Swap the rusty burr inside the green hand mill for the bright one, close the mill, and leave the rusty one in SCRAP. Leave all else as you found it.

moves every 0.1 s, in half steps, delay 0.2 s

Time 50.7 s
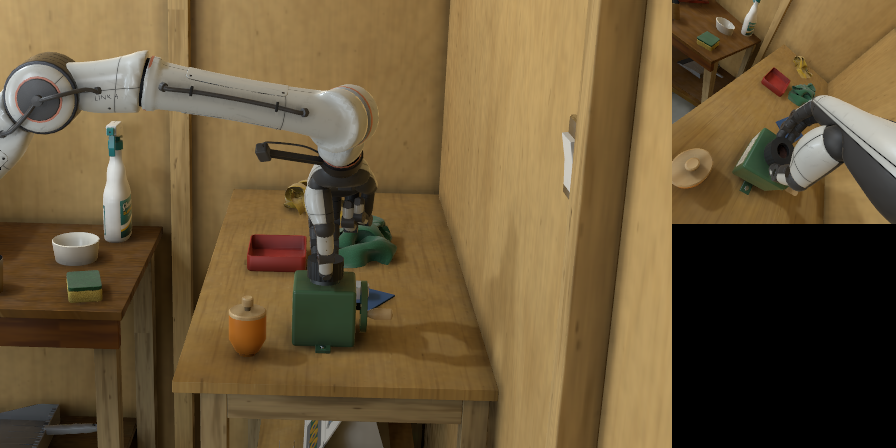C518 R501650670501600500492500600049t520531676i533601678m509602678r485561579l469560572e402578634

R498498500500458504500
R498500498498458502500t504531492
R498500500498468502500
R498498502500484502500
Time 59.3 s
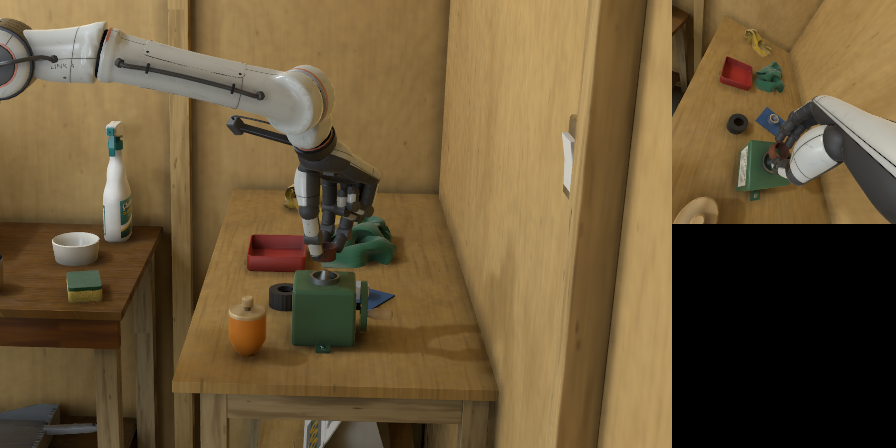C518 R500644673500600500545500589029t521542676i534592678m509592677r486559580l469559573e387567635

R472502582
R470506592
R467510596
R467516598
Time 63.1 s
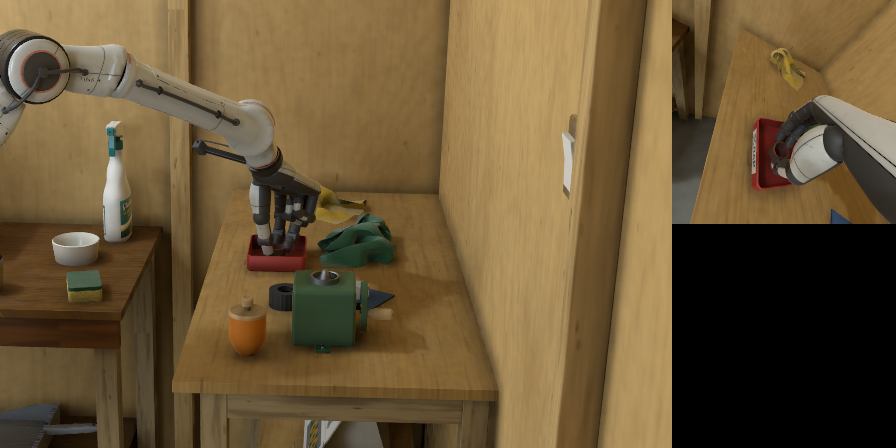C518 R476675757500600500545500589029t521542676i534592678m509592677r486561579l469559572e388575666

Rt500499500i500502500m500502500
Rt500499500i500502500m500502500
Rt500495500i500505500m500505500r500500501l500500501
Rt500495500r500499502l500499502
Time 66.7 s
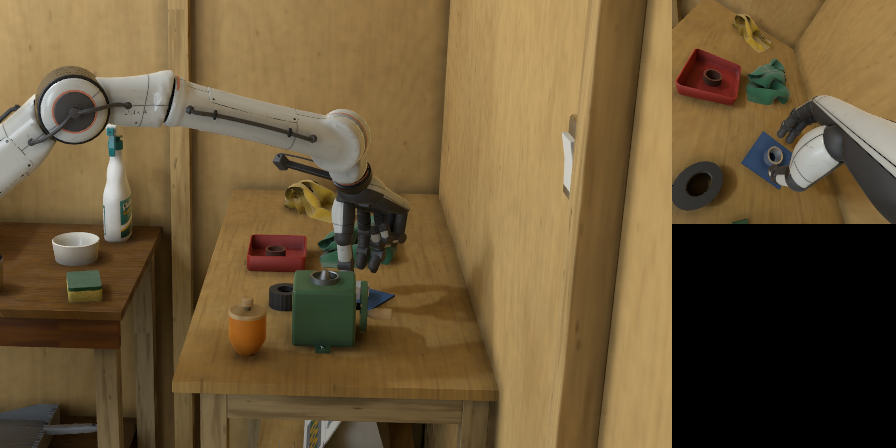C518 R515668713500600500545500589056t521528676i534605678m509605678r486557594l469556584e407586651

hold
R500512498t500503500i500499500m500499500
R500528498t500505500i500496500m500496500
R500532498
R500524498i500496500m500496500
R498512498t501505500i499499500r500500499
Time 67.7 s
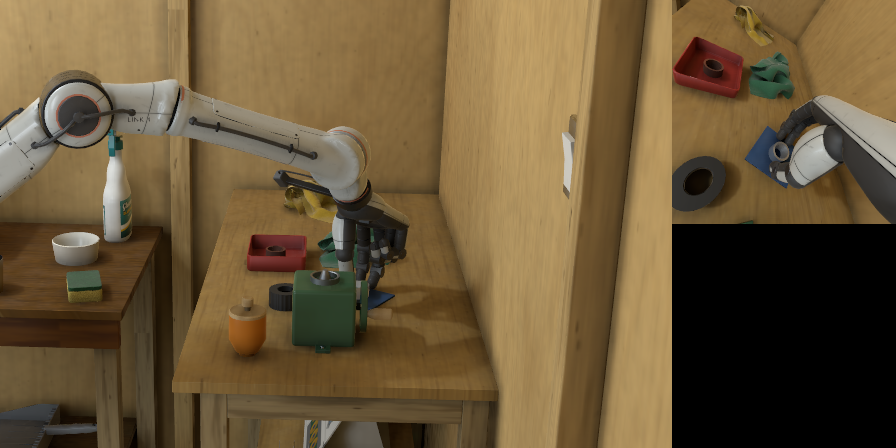C518 R515675712500600500545500589044t521535677i534600678m509600678r486557593l469556584e408587651

Rt499506501i501493501m500492501
Rt499494501i501491501m500490501
Rt500500499i500501500m500500499
Rt501510497i499499498m500499497r500500497l500500498
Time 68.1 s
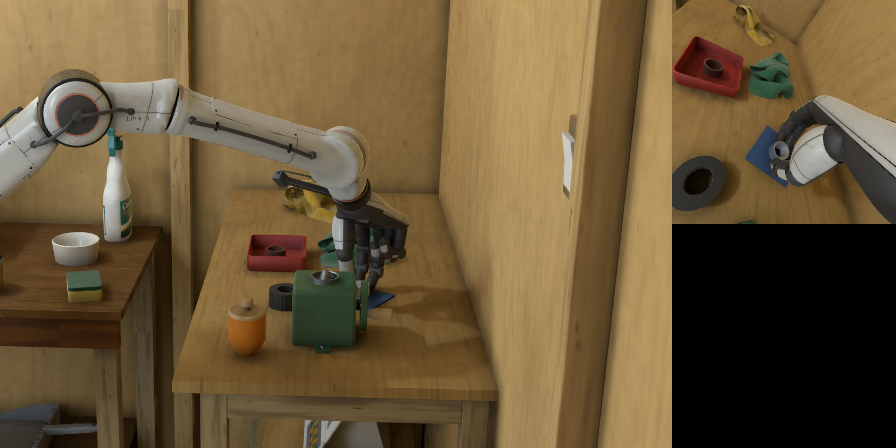C518 R515675712500600500545500589034t522540676i534595678m509595678r486557593l470556584e408587651

Rt502522494i498497497m500498497r500500496l501500496
Rt502520495i499493498m499493498r500500496
Ri499490497m499491497r500500496l501501496
Rt501513497i499491498r500500496l501501496
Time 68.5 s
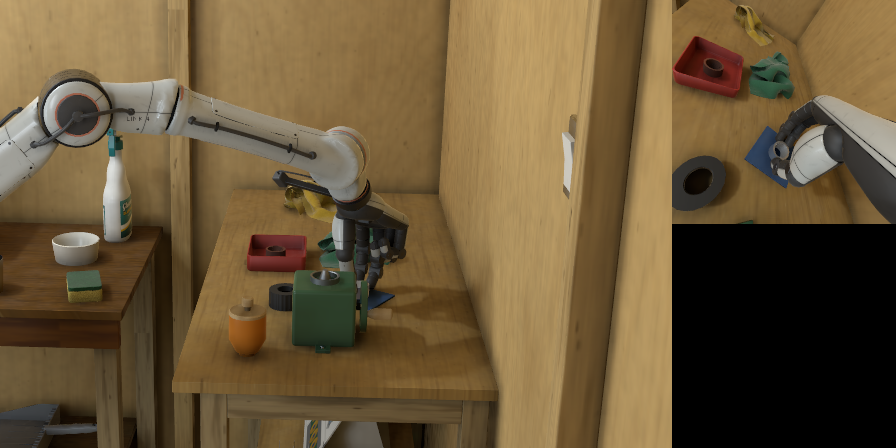C518 R515675712500600500545500589030t522542675i533594677m509594677r486557592l470556582e408587651

Rt500510498i499493499m500494498r500500496
Rr500501496l500501497
Rr500501496l500501497
R498494500t500513497i499493498m500494498r500501496l500501497
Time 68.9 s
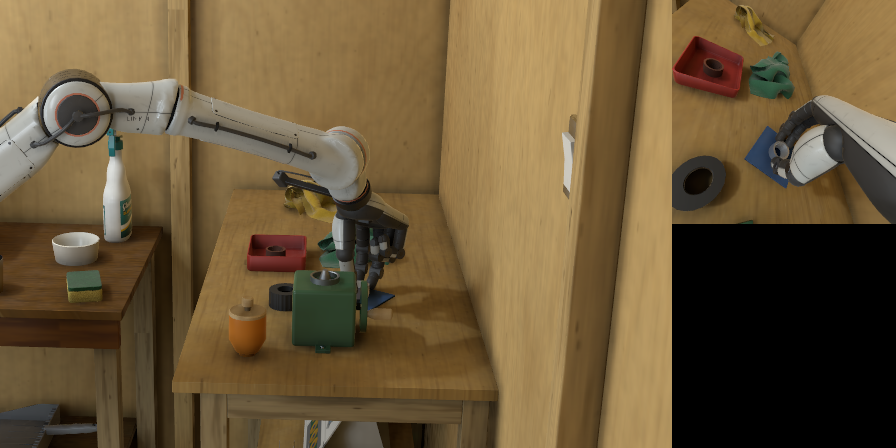C518 R515675712500600500545500589029t522542676i534593677m508593677r486557587l470557578e408587651

R498482500
R498464498r499501497l500501498
R497450490
R493444482t501514496i499493498m500493498r499502498l500501499
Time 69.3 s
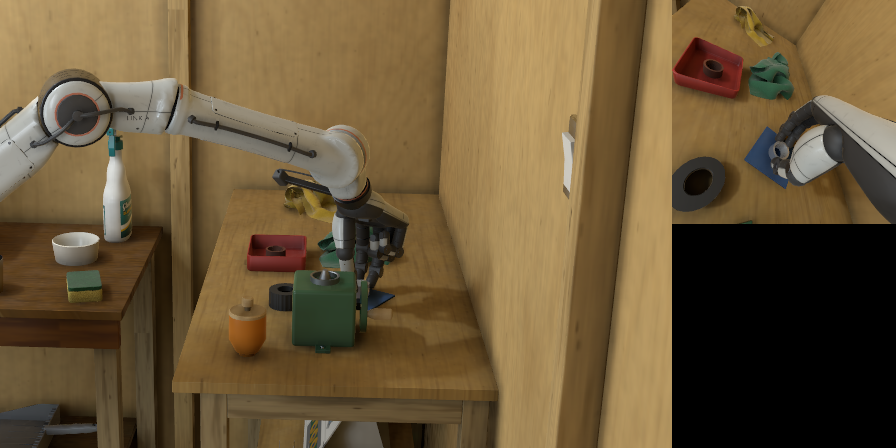C518 R515674712500600500545500589030t521542676i533593678m508593677r486558582l470558574e408587651

R490442471t502517496i499492498m500492498l500501499
R487442461t502519495i499491498m500491498r500502499
R482440447t502520494i499490497m500490497r500502499
R478440436
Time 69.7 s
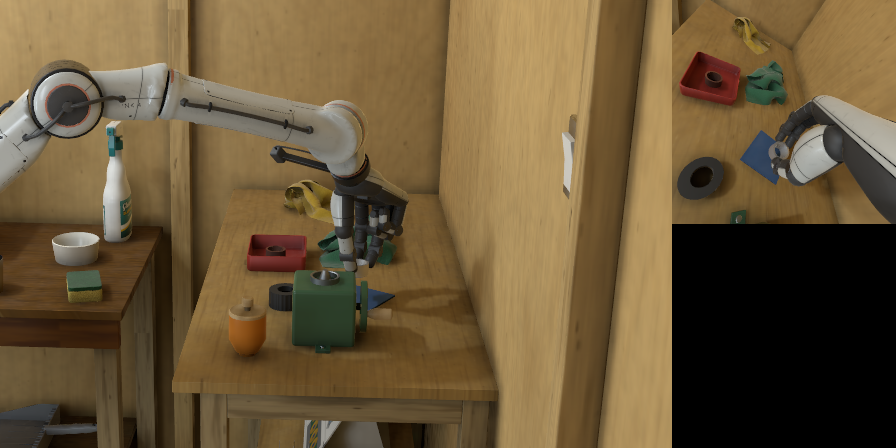C518 R515664710501600500545499589029t521542676i533593677m509593677r486559580l469559573e405583649

R475442426
R471446420
R472454416
R474464416
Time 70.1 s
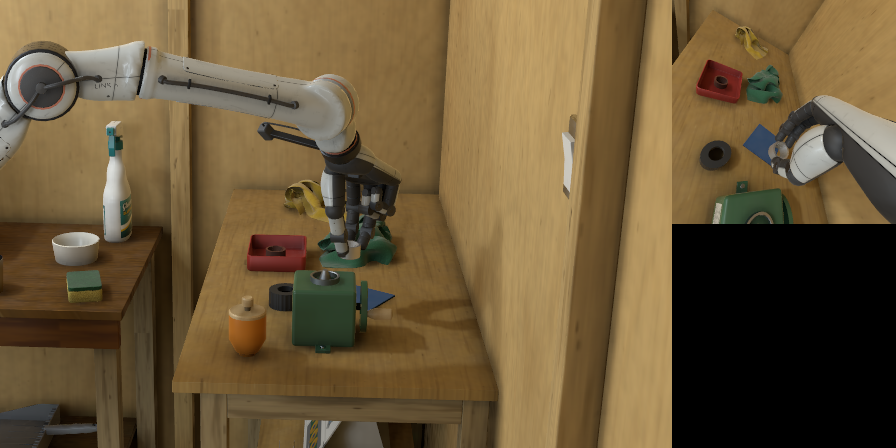C518 R510650696501600500545499589029t522543676i534593677m509593678r486561579l469560572e398575643

R475478424
R476488434
R482504447
R487514459
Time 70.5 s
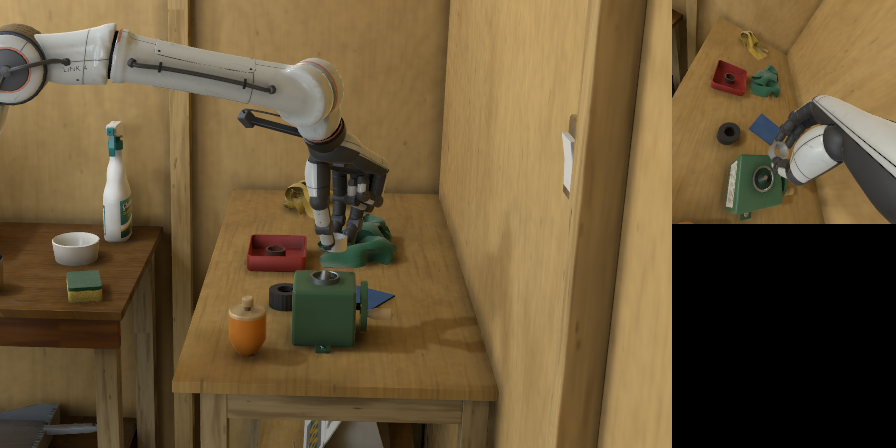C518 R504642679501600501545499589029t521543676i534593677m509593678r486561579l469560572e390569636

R492522477498500502500
R495524490
R496516498
hold
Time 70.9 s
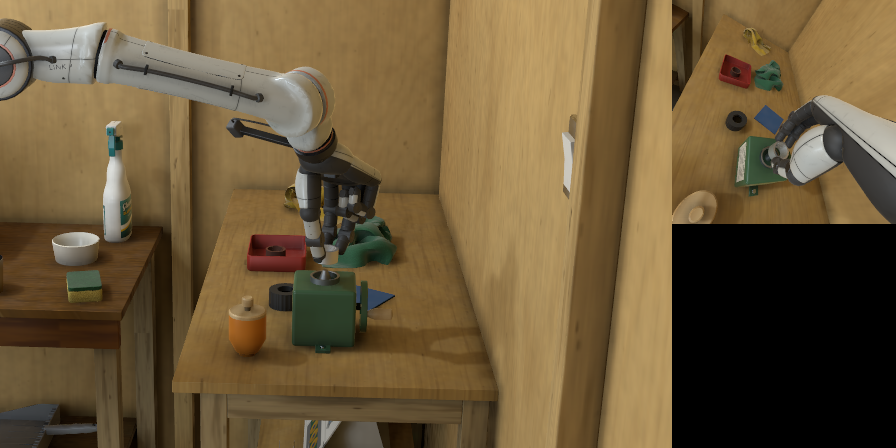C518 R501645670501600500545499589029t521543676i534593677m509593678r486561579l469560572e387567634

R498498500
hold
hold
hold
hold
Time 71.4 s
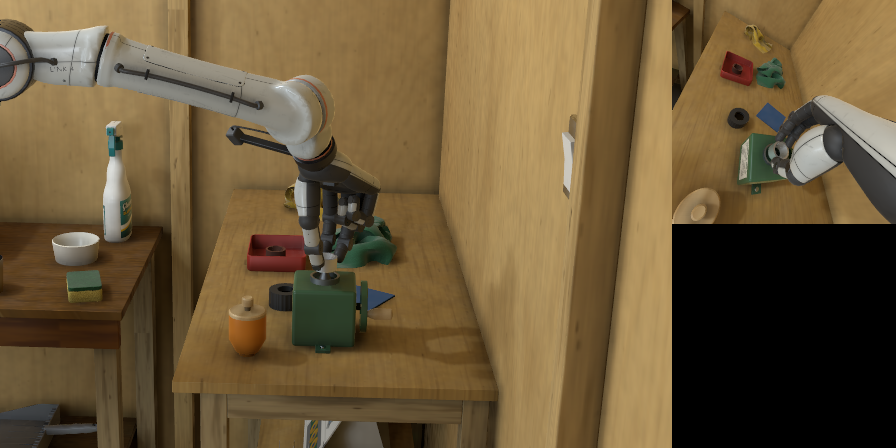C518 R501647670500600500545500589029t521543676i534593677m509593678r486561579l469560572e388567634

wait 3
R498498500
hold
hold
R500504500
R500510498
R500514498
R500510498
R498510500
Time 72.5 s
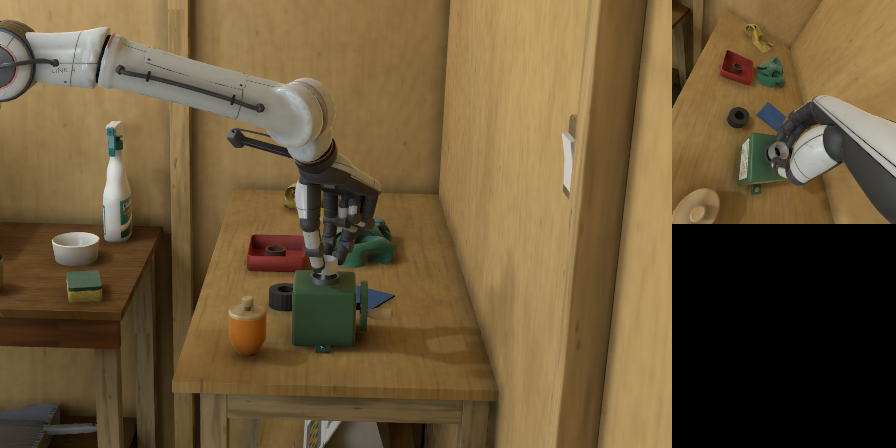C518 R501649670500600500545500589029t521543676i534593677m509593678r486561579l469560572e388568634

R498510500
hold
R498500500
hold
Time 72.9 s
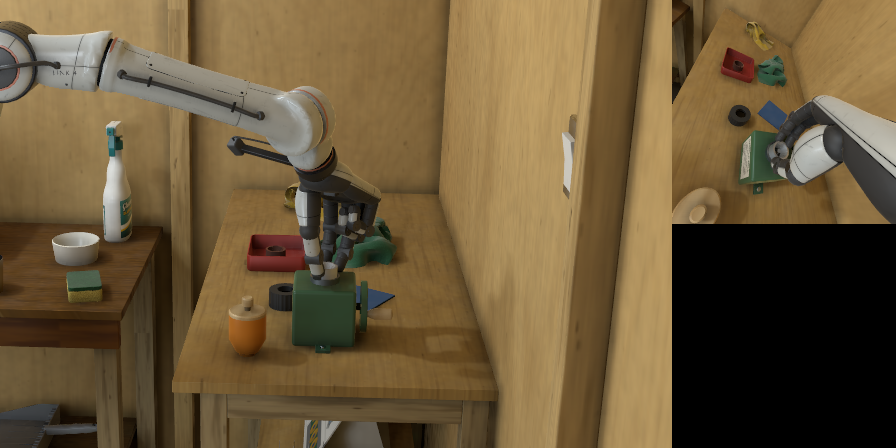C518 R501652670500600500545500589029t522543676i534593677m509593678r486561579l469560572e389568634

hold
Rt501510498i499495499m500495498
Rt500501500i500499500m500499500
Rt500499500i500501500m500501500
Rt500499500i500502500m500502500
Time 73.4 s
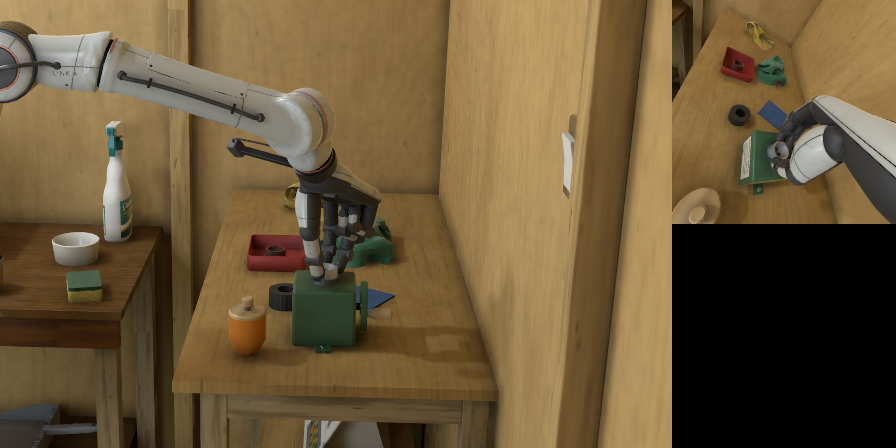C518 R501652670501600500545500589029t522542676i534593677m509592677r486561579l469560572e389568634

Rt500499499i500503500m500503500
Rt500498499i500503500m500504500
Rt500497500m500505501
Rt500498500i500501500
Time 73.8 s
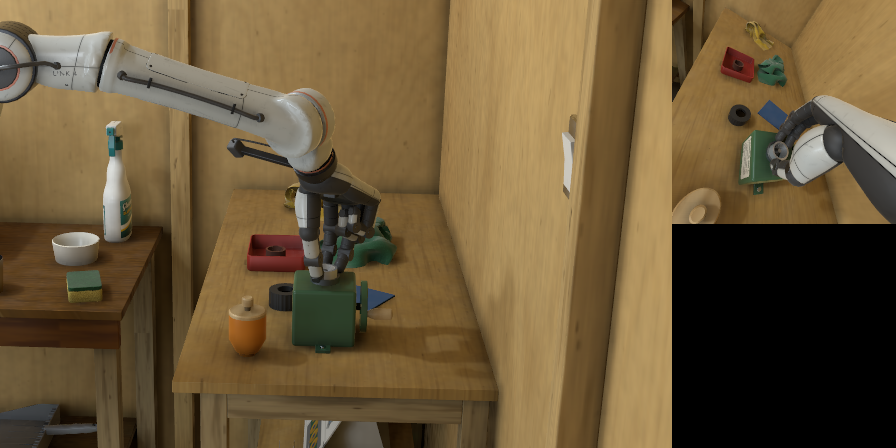C518 R501652670501600500545500589034t522539676i534595678m509594677r486561579l469560572e389568634

Rt500497500r500498506l501498505
Rt500498500i500501500r500498505l500498504
Rt500498501r500497510l501497508
Rr500499506l500499505
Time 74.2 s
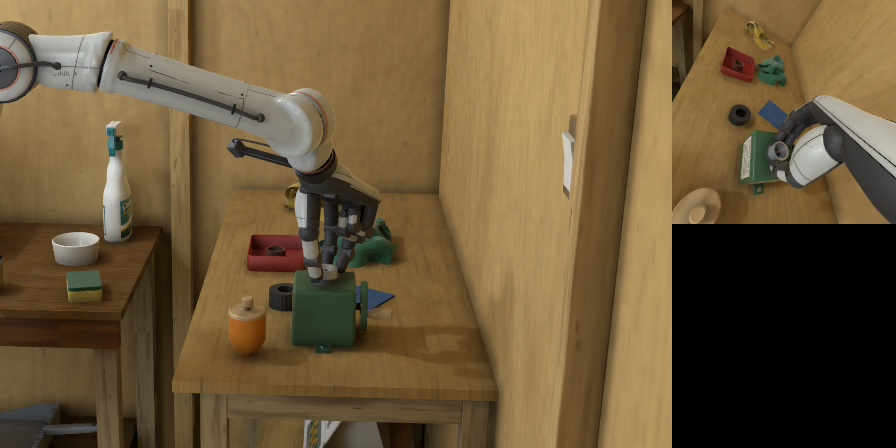C518 R501652670500600500545500589040t522537676i534597678m509598678r486560580l469559573e389568634

Rr500500505l500500504
R498488498t500498500i499502500m500502500r500500503l500500502
R498472498r500500503l501500502
R496462504m500501500l501500502
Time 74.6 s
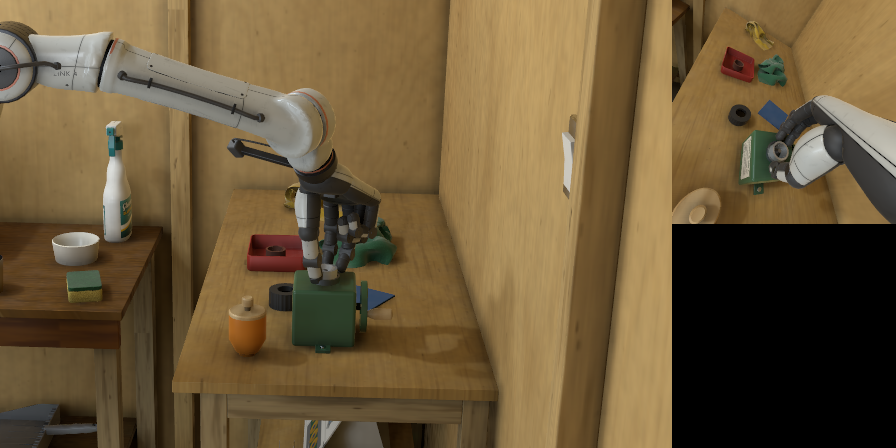C518 R501652670500600500545500589042t521535677i534598678m509599678r486558590l469557581e389568634

R491464511r500499502l501500502
R482472529t500495500i500506500m500505500l500499502
R471484548t500489500i500511500m500511500
R462498566t500486500i500514500m500514500l500499501
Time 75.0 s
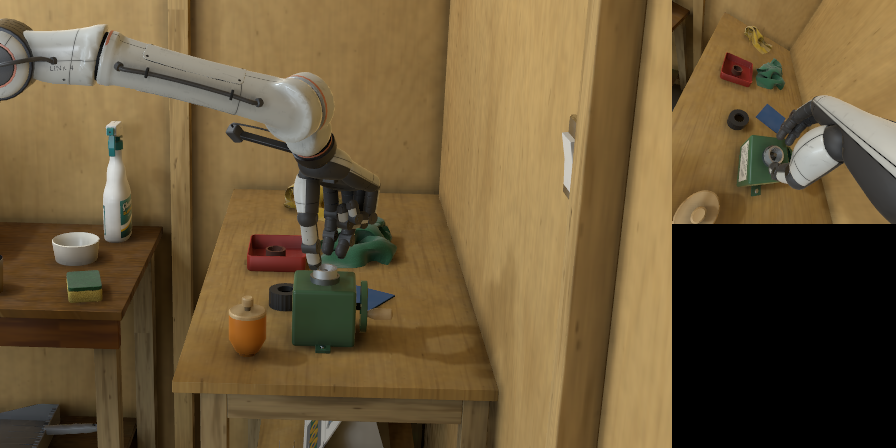C518 R501647670500600500545500589046t521533677i533600678m509600678r486558592l469557583e387567634

R457510575
R457522571l501500500
R460532563
R466540556
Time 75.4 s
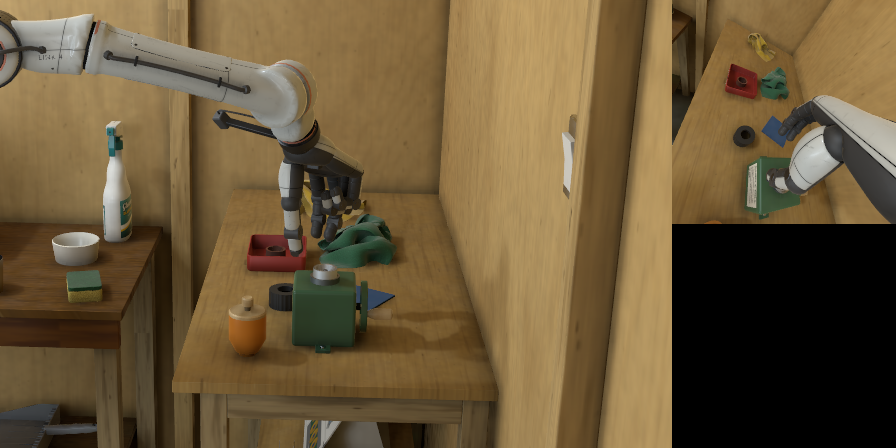C518 R493645685500600499545500589072t521520677i533614678m509614678r486557594l469555585e381564638

R473546546
R478552535
R482556525
R487554517
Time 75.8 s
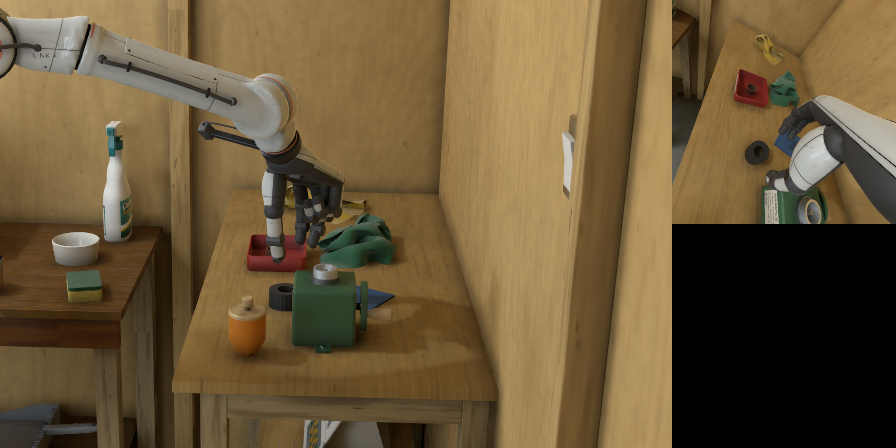C518 R486654697500600499545501589075t521518677i533615678m509615678r486557594l470556584e379563641

R493544508
R498528500
hold
R498500498
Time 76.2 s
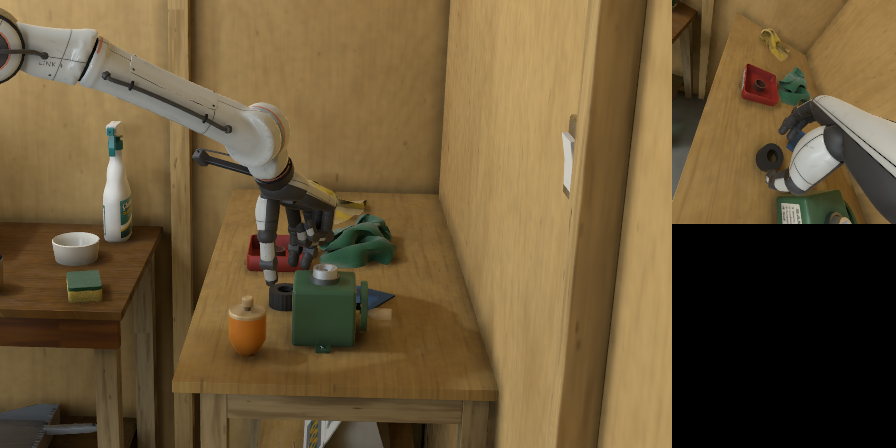C518 R484665702500600499545501589075t521518677i533615678m509615678r486557594l470556584e380564643

hold
hold
hold
R500510498
R500522500t500504500i500498500m500497500
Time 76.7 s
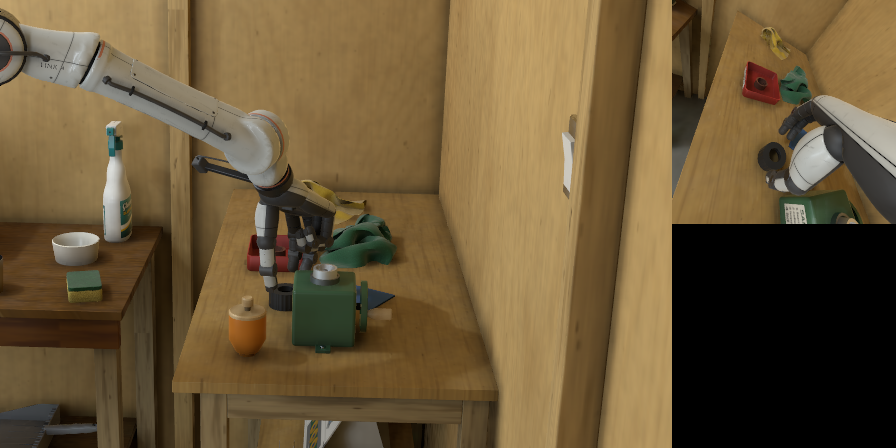C518 R484667702500600500545500589075t521518677i533615678m509615678r486557594l470556584e381564643

R500532500t500505500i500495500m500495500
R500530498500500500500
R498524498t500504499i500499500m500498499
R498520498t501512499i500496500m500495499r500501497l500500497
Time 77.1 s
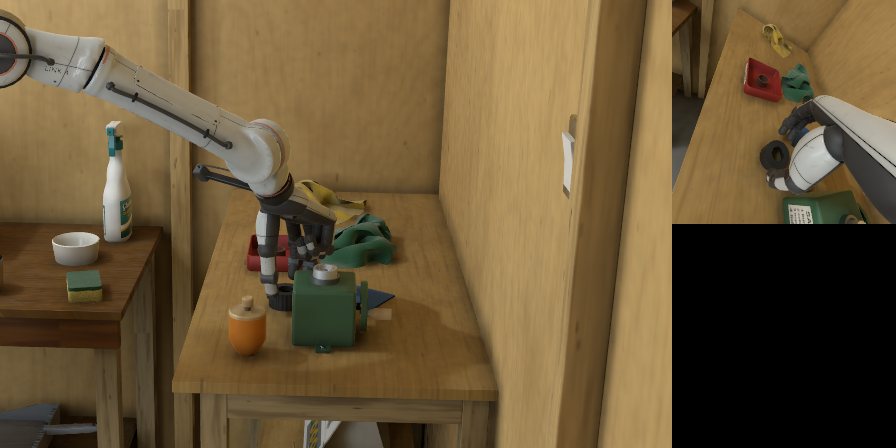C518 R484672702500600500545500589070t521521677i533613678m509612678r486557594l470556584e383565644

R498510498t500501500i500499500m500498500r499500500l501500500
Rt500497501m500500501r500500501l500500501
hold
Rt500502500i500498500m500497500
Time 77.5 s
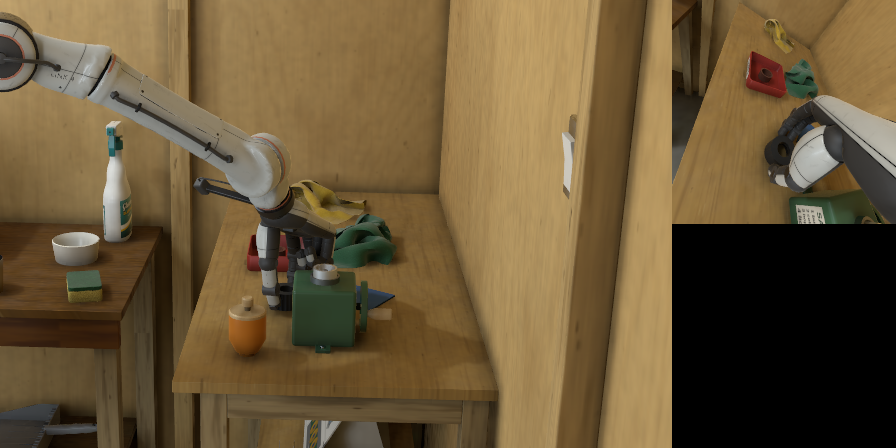C518 R484677702500600499545500589057t522530676i533608678m509607677r486557592l470556583e384566644

Rt500510500i500492501m500491500
Rt500512500i500489501m500488500
Rt500504500i500490500m500495500
Rt500505499i500499499m500497499r500500499l500500499
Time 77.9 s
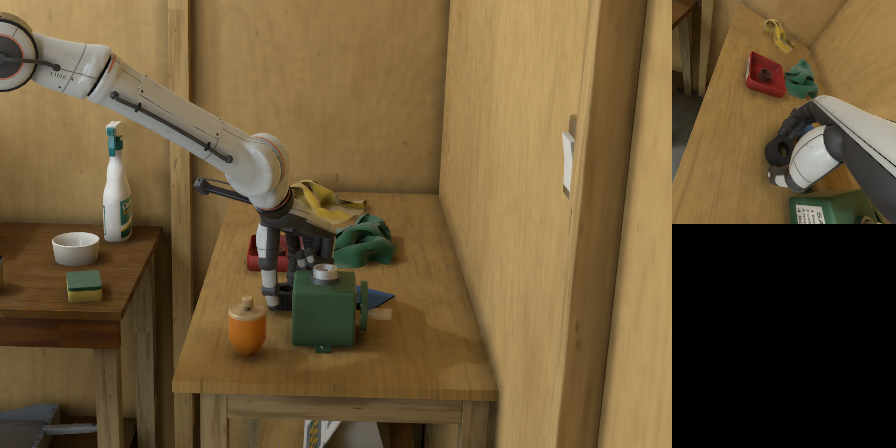C518 R484677702500600500545500589060t522526677i533608678m509607678r486557594l470556585e384566644

Rt501518496i499496498m500493497r500500496l501501497
Rt503531492i499491497m500488495l501501496
Rt503531492i499487497m499486495r500500496l501501496
Rt502531492i498484497m499483495r500500496l501501496
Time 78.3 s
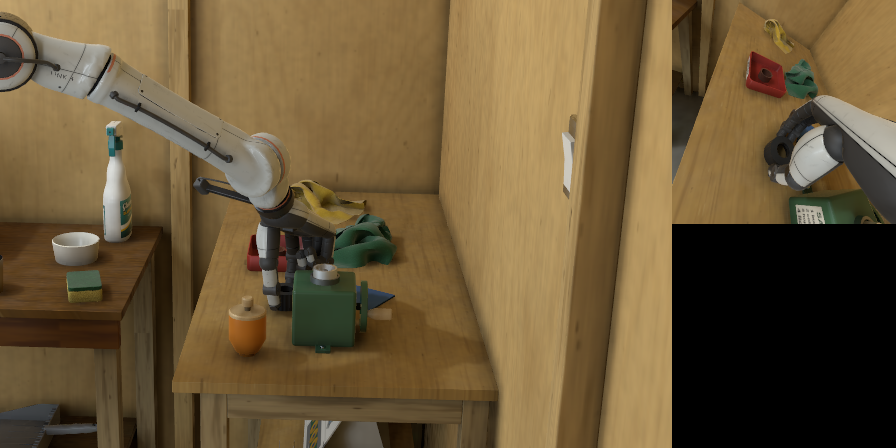C518 R484677702500600500545500589052t521529677i534602678m509602679r486557593l470556584e384566644

Ri498484497r500500496
Rr500501496l500501497
Rr500501496l500501497
hold
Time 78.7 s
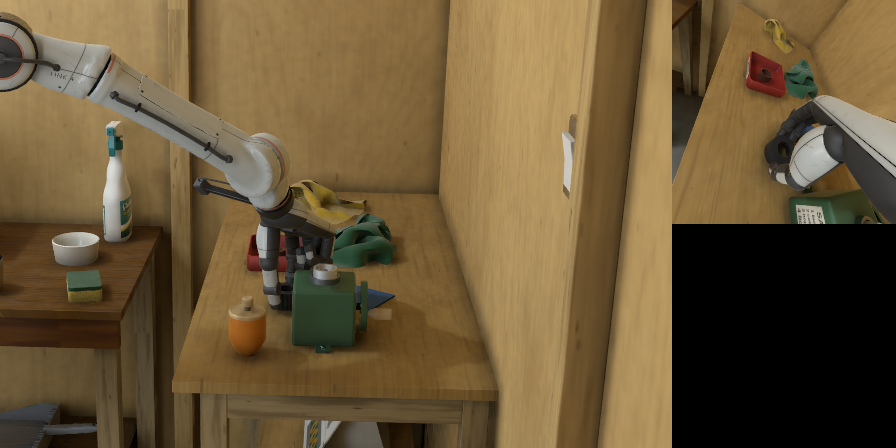C518 R484677702500600500545500589049t521532676i533602678m508602678r486557587l470557578e384566644

R498494500t503531492r499501496l500501497
R498480500
R498462498500496500500r499501497l500501497
R500442494500488500500
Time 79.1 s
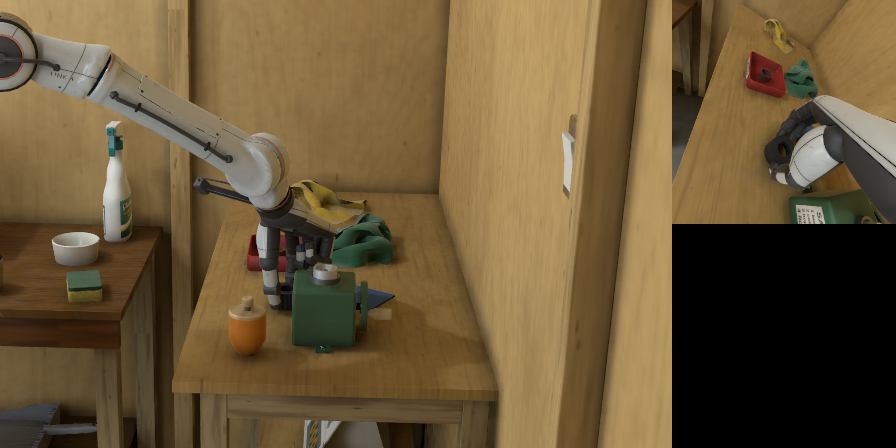C518 R484676702500600500545500589049t521532676i534602678m508602678r486558583l470558575e384566644

R503430490500480500500r500502498
R507426486500474500500
R509430483500470502500
R512436475500466502500
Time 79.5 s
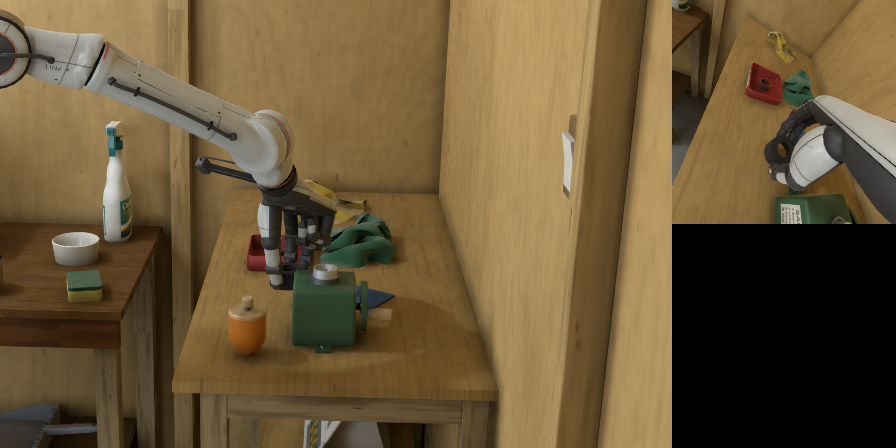C518 R484665701501600500537500593049t521532676i534602678m508602678r486559580l469559572e382565643

R514442469500466502500
R519444461500464502500
R523450455500464502500
R528460448500464502500
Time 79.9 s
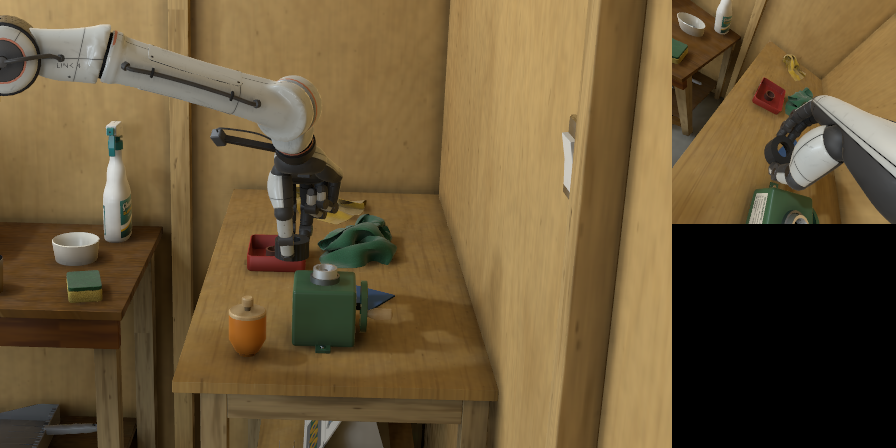C518 R487651696501600500513500599049t521532676i534602678m508602678r486560579l469559572e387568642

R532470442500462502500
R534480438498464504500
R535490434498468504500
R532504438500472502500
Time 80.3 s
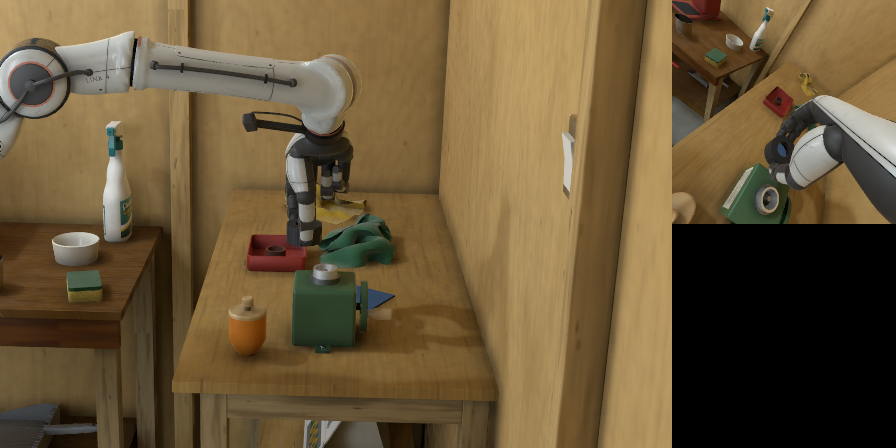C518 R493642686501600501485500599049t521532676i534602678m508602678r486560579l469559572e399576640

R528514444500478502500
R517522463498486502500
R507524482498492502500
R500516494
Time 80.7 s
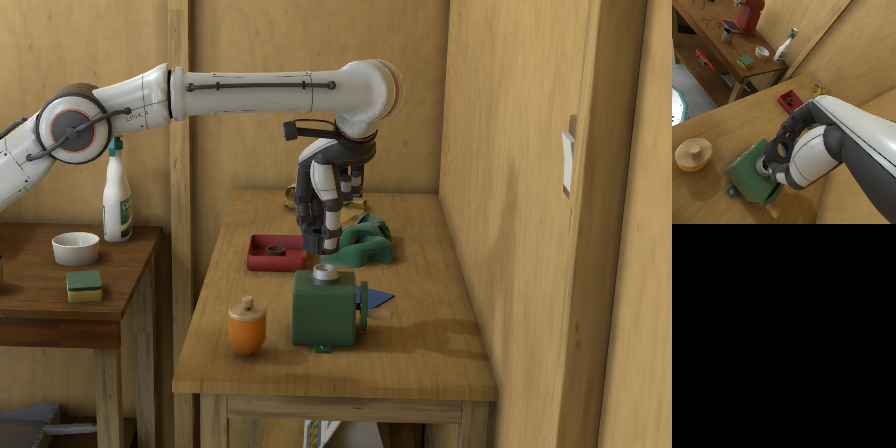C518 R500642672501600501464499593049t521532676i534602678m508602678r486560579l469559572e414591636

hold
R498500498498500500500
R498498500
hold
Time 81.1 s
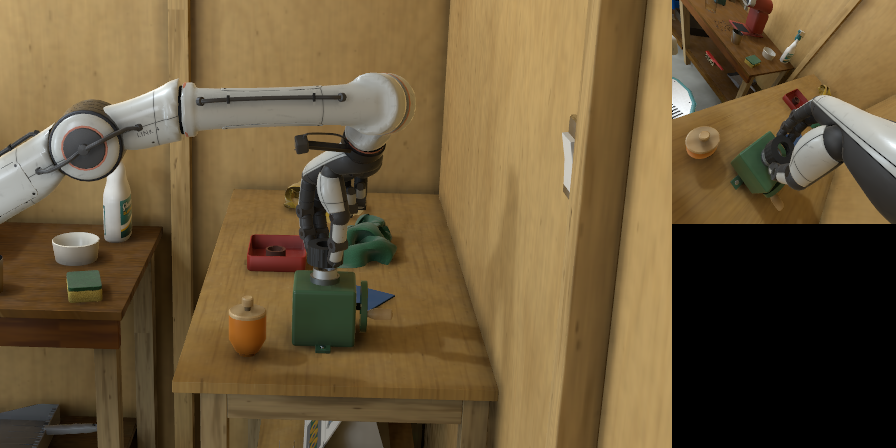C518 R501645670500600500461500592049t521532676i534602678m508602678r486560579l469559572e416595636

hold
hold
R498510498
R498522500
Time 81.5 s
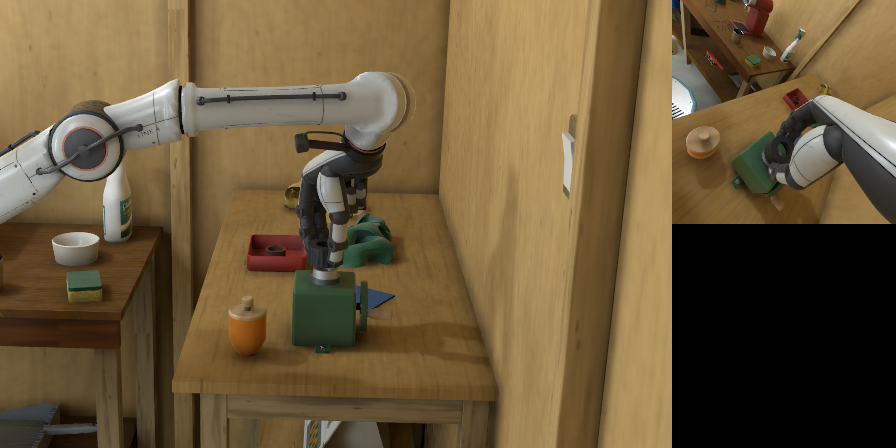C518 R501645670500600500461500592049t521532676i534602678m508602678r486560579l469559572e417595636

R498522500
R498516500
R498512498
R498510498502504500500
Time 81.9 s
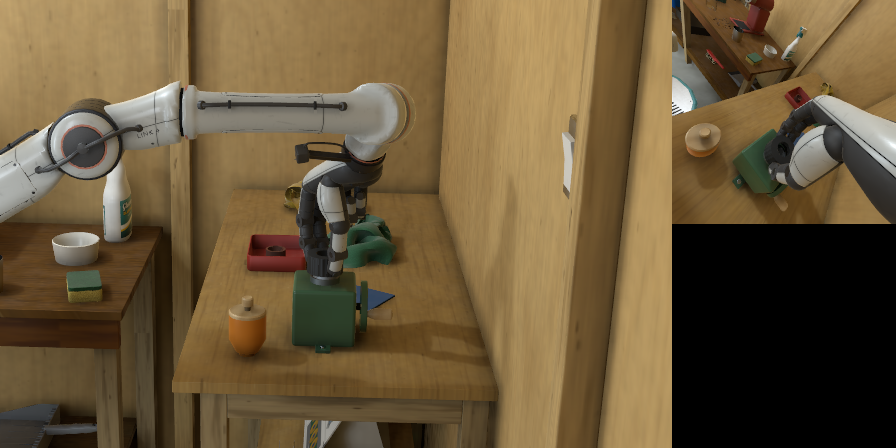C518 R501650670500600500461500592049t521532676i534602678m508602678r486560579l469559572e416595636

R498504498500524500500
R498500500500546500500
R498500500500558498500
R498500500500564498500
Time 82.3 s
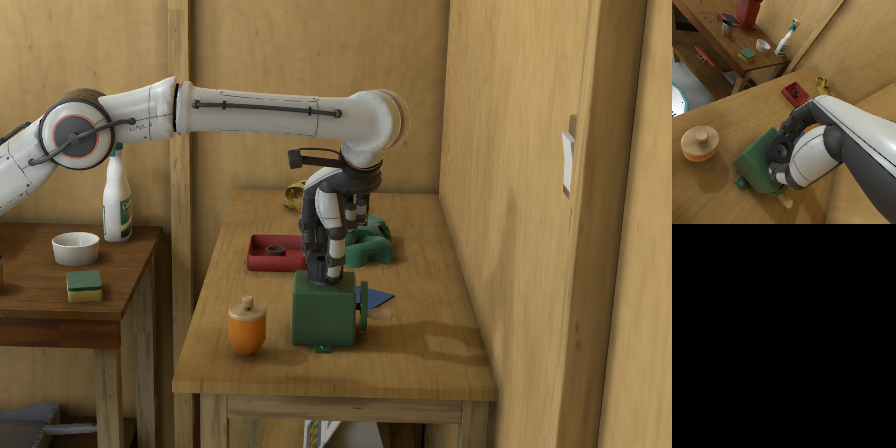C518 R501651670499600499473500596049t521532676i534602678m508602678r486560579l469559572e414591635

R496500500500574498500
R498500500500580496500
R498500500500578496500
R498500500500574496500
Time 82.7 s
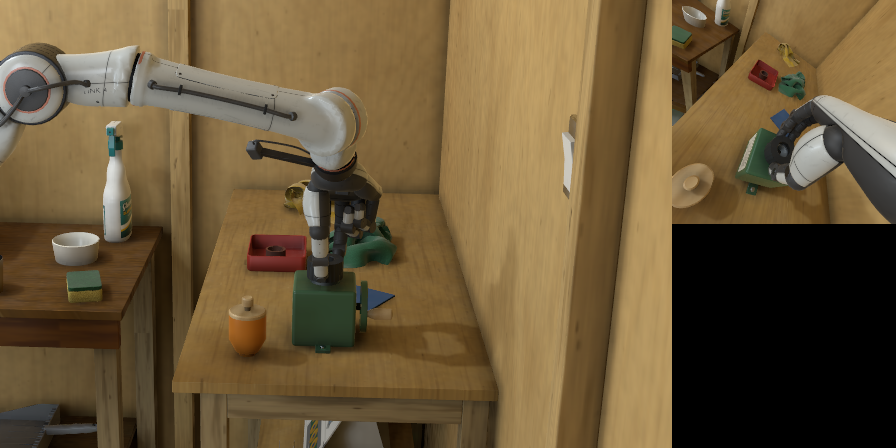C518 R501651670498600500525501597049t521532676i534602678m508602678r486560579l469559572e399575634

R498500500500570496500
R498500500498562496500
R498500500498554498500
R498500500498550498500
